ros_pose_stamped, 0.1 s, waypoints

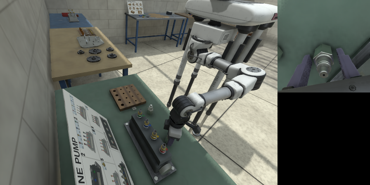R 701 269 30, 0 0 -100, 75 67 0, 49. Base. Camera 1063 439 596, -49 -60 -64, -81 58 8
pose: {position: {x: 0.7014, y: 0.2691, z: 0.0300}, orientation: {x: -0.409, y: -0.912, z: -0.001, w: 0.001}}
gripper: {position: 0.0493}
base: {forward: 0.0000, left: 0.0000, turn_left: 0.000}

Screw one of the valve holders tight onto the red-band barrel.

pose: {position: {x: 0.7014, y: 0.2691, z: 0.0300}, orientation: {x: -0.409, y: -0.913, z: -0.001, w: 0.001}}
